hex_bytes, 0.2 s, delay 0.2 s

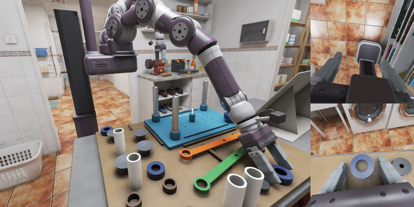R 327 309 312, 37 72 -59, -85 0 -53, 72. L 38 55 1195, 0 100 0, 43 0 -90, 94. Base. Camera 1192, -1 32 95, 100 2 0

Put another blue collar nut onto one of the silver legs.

7FD8037FC7FB7FA7FD93E800800800800800800000800800800
